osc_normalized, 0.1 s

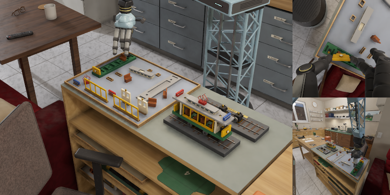R 661 -2 979, 6 5 -100, 75 65 8, 50, tips 0 -38 176, 30 95 176, 0 35 178, -30 95 176. Camera 1609 1631 1957, -45 -69 -57, -83 56 -2

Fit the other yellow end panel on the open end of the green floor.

[-0.036, -0.029, 0.004, 0.004, -0.007, 0.197, 0.53, 0.000, 0.000, 0.000, 0.000, 0.000, 0.000, 0.000, 0.000, 0.000, 0.000, 0.000, 0.000]
